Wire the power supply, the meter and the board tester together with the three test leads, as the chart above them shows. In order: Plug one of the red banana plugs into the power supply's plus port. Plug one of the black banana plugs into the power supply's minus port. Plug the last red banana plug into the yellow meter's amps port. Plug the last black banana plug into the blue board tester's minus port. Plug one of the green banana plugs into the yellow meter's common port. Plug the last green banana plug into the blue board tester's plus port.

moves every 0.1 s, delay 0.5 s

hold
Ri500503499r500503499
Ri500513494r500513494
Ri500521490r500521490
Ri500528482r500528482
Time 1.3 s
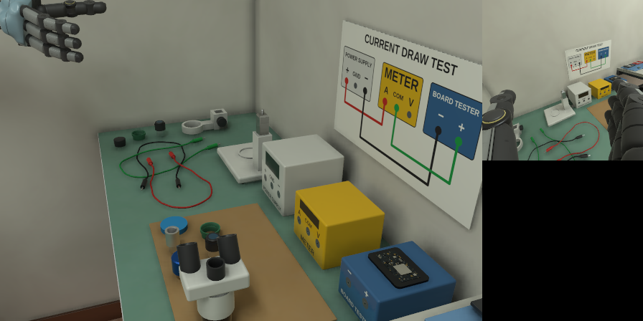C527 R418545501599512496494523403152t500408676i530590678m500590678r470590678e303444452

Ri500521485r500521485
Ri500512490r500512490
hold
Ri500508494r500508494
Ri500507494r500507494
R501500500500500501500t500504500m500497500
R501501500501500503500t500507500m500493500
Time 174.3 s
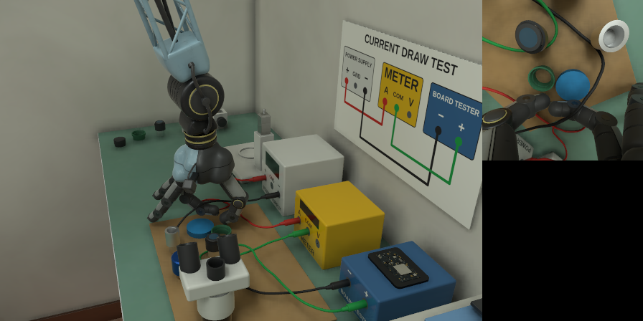C527 R483634448505600508404503527000t500467668i530615665m500490651r470628654e441458419

R493500497i500508494
R492500498t500500499i500508493
R492500499t500499499
R493500498t500497499
R493500498t500500499i500502498
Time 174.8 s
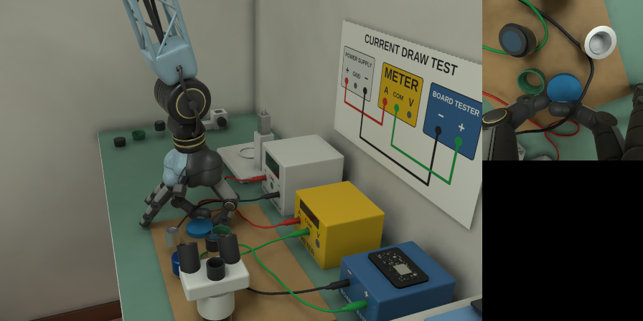C527 R479635448507599508403505525000t500467668i530616664m500490651r470628654e440458421

R493500499t500501500
R493500500
R494500500
R496500499
R498500499t500502499
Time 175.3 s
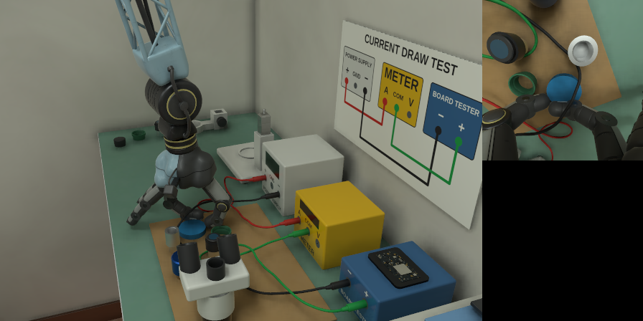C527 R475635446507599508403505526000t500466668i530625656m500490651r470628654e439457421

R499500500t500502498
hold
Rt500501499
Rt500507493i500499502m500518507r500496503
R500497500t500503493m500535509
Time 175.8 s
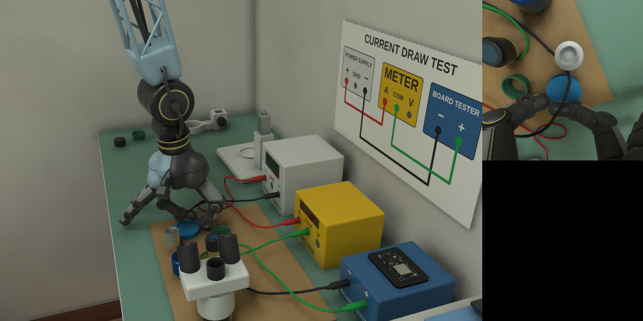C527 R472635446507599508403505525000t500467668i530626655m500490651r470628654e438456421

R500495500t500500493m500535508r500498502
Rm500524504r500503497
hold
Rr500502498
Rr500503497
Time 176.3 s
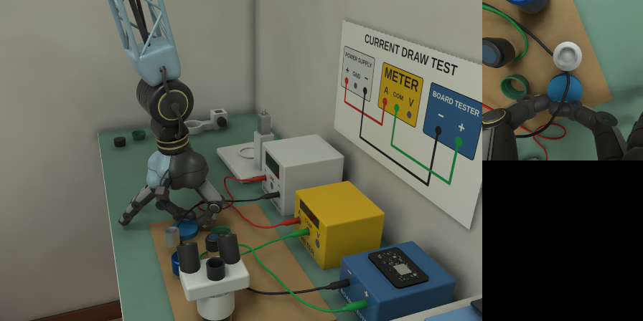C527 R472636446507599508403505525000t500470665i530626655m500492652r470628654e438456421

hold
hold
R500497500m500501500
R500492500t500496500m500505500
R500485500t500493501m500508501
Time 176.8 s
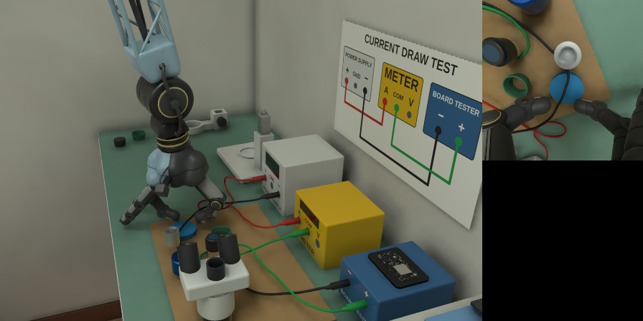C527 R472634446507599508403505525034t500470658i530624658m500527660r470623659e438455421

R500480500t500490507m500511507
R500474500t500488512m500512512
R498470499t500488515m500508513e479477495
R495464498m500507510e474473493
R492460498e470471489
R488456496500500499500e465468484
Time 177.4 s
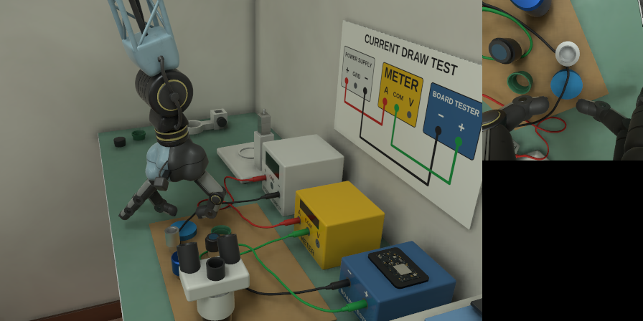C527 R472630446507599508403505526043t500466658i530624658m500532661r470623659e436453420

R483454494501500498500e460465482
R479453493502500496500e455464479
R477455492502500495500r500503497
R476457491503500494500
R476458492503500494500
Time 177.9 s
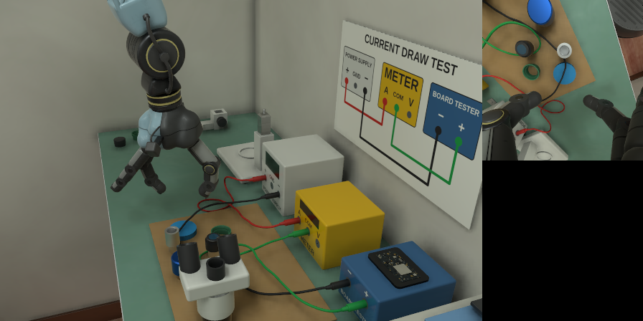C527 R470614446507599508403505525070t500452674i530624658m500545676r470623659e424440415

R476459492503501494500
R477460492503501494500
R478462493503500494500
R482463494503500494500
R484468496503500495500
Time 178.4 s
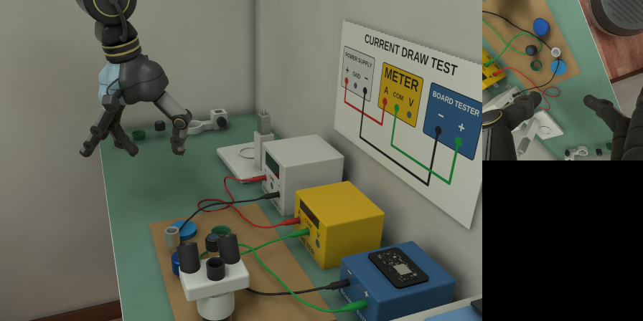C527 R458588442517598513404513526070t500452675i530624658m500546676r470623659e400422404

R485477495502500496500
R488486495501500498500
R493494497
hold
hold
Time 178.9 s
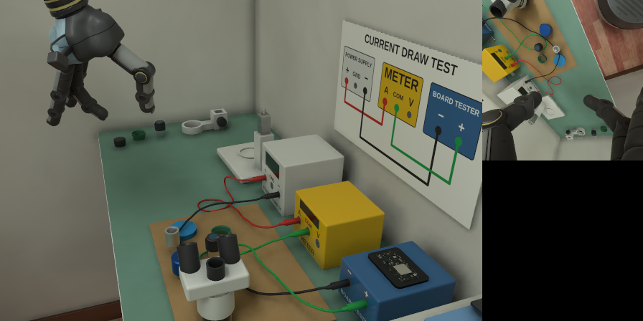C527 R448569438527595517406522528070t500453675i530624658m500546676r470622659e371411390

hold
hold
hold
hold
hold
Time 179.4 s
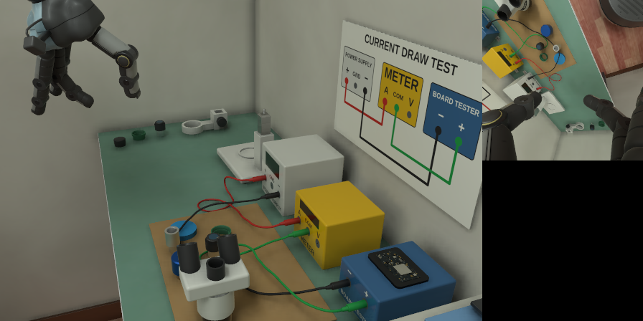C527 R443562437531593519407525528070t500453675i530624658m500546676r470622659e359409384

hold
hold
hold
hold
hold
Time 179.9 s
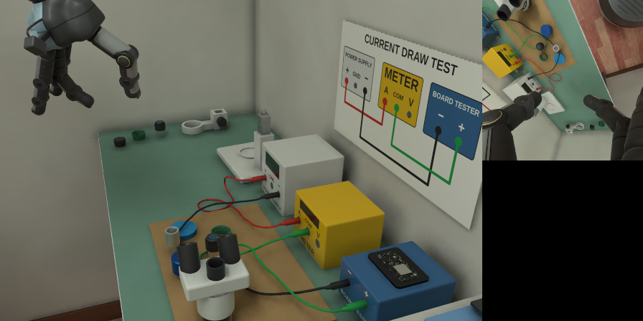C527 R443562437531593519407525528070t500453675i530624658m500546676r470622659e359409384

hold
hold
hold
hold
hold
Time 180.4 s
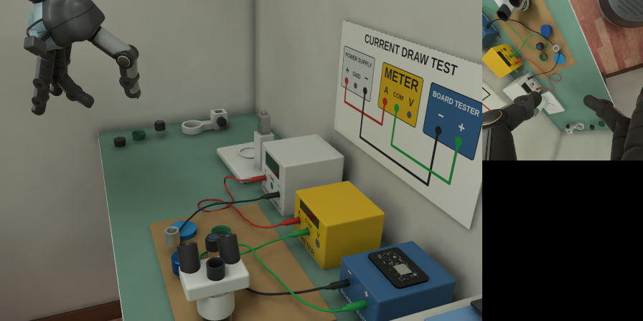C527 R443562437531593519407525528070t500453675i530624658m500546676r470622659e359409384

done
